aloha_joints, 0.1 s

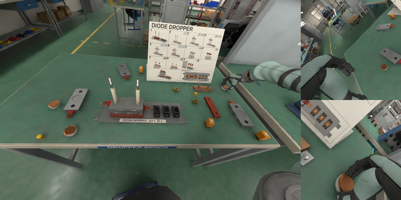R joints 81 105 -88 71 128 -40 5, 538 -653 15, 0 0 -100, 96 -27 0, 35, tips 13 13 104, 20 60 105, 6 60 105. L joints 125 107 -64 102 143 -110 54, 469 371 322, 0 0 -100, -98 21 0, 53, tips 13 -7 104, 20 -72 105, 6 -72 105. Torso joints 118. Base. Camera 235 -28 394, 60 -25 -76, -29 -95 9
[2.183, 1.866, -1.112, 1.785, 2.490, -1.911, 0.936, 0.66, 0.013, -0.007, 0.104, 0.020, -0.072, 0.105, 0.006, -0.072, 0.105, 1.419, 1.833, -1.539, 1.240, 2.236, -0.707, 0.081, 0.43, 0.013, 0.013, 0.104, 0.020, 0.060, 0.105, 0.006, 0.060, 0.105, 0.118, 0.000, 0.000, 0.000]

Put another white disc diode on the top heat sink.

[2.183, 1.866, -1.112, 1.785, 2.490, -1.911, 0.936, 0.66, 0.013, -0.007, 0.104, 0.020, -0.073, 0.105, 0.006, -0.073, 0.105, 1.419, 1.834, -1.539, 1.240, 2.236, -0.707, 0.081, 0.24, 0.014, 0.031, 0.102, 0.020, 0.054, 0.104, 0.005, 0.054, 0.103, 0.118, 0.000, 0.000, 0.000]
